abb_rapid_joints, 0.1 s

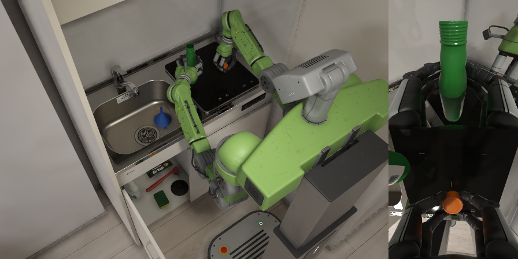R joints 4 41 50 20 129 142 -151, 660 -219 815, 1 8 -100, 5 -100 -8, 21, tips 20 -19 146, 18 18 146, -18 9 145, -18 -10 145. L joints -12 10 44 59 63 -55 61, 726 -79 878, 68 -70 -20, -71 -70 1, 37, tips 18 28 146, 18 -25 146, -18 -27 146, -18 30 146. Torso joints 641. Camera -276 593 2004, 49 -33 -81, -57 -82 -1
T_ROB_R: MoveAbsJ [4.2,40.6,50.3,19.7,129.4,142.3,-150.8], vmax, fine, tool0;
T_ROB_R: g_MoveTo 20.7;
T_ROB_R: Set_thumb [19.9,-18.5,145.8];
T_ROB_R: Set_index [18.4,18.2,145.5];
T_ROB_R: Set_middle [-18.4,8.9,144.7];
T_ROB_R: Set_ring [-18.4,-10.2,145.0];
T_ROB_L: MoveAbsJ [-12.0,9.9,43.7,58.9,62.5,-55.2,60.8], vmax, fine, tool0;
T_ROB_L: g_MoveTo 36.6;
T_ROB_L: Set_thumb [18.5,27.6,146.0];
T_ROB_L: Set_index [18.4,-25.0,146.0];
T_ROB_L: Set_middle [-18.4,-27.3,146.1];
T_ROB_L: Set_ring [-18.4,30.3,145.6];
Set_torso [641.5];

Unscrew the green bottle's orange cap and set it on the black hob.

T_ROB_R: MoveAbsJ [7.6,36.8,52.4,19.7,130.4,138.1,-149.1], vmax, fine, tool0;
T_ROB_R: g_MoveTo 5.5;
T_ROB_R: Set_thumb [16.9,1.5,136.8];
T_ROB_R: Set_index [24.4,-12.8,128.5];
T_ROB_R: Set_middle [-11.4,-5.2,137.7];
T_ROB_R: Set_ring [-11.4,7.8,135.0];
T_ROB_L: MoveAbsJ [-16.4,17.8,39.7,52.0,58.6,-49.3,60.3], vmax, fine, tool0;
T_ROB_L: g_MoveTo 21.6;
T_ROB_L: Set_thumb [18.5,-3.3,133.1];
T_ROB_L: Set_index [19.4,13.5,127.7];
T_ROB_L: Set_middle [-17.4,13.0,127.9];
T_ROB_L: Set_ring [-17.4,-9.0,127.9];
Set_torso [637.5];
